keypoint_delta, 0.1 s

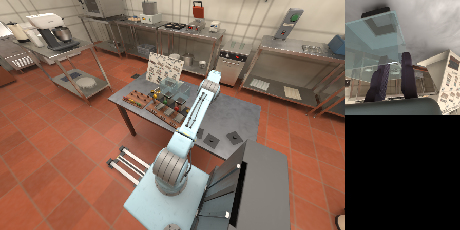R 285 648 843, -14 92 35, -93 0 -38, 20. Base. Camera 777, 0 76 65, 100 0 0

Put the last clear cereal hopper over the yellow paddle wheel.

R500502500 B500500500
